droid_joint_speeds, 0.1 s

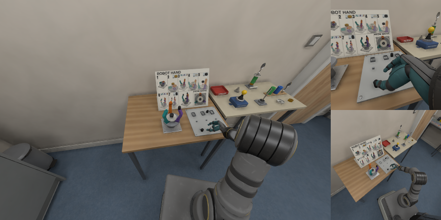R joints 0 19 -30 131 -78 -53 101, 468 -38 63, 21 70 -69, 96 -28 1, 18, tips 13 18 104, 13 61 105, 5 36 62. Torso joints 474. Base. Head 9 46. Camera 19 171 640, 69 11 -72, 15 -99 0

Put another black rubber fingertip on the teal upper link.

[0.03, 0.06, 0.02, -0.01, 0.04, -0.03, -0.05, 0.78, 0.000, 0.000, 0.000, 0.000, 0.000, 0.000, 0.000, 0.000, 0.000, 0.000, 0.000, 0.000, 0.00, 0.00, 0.00]
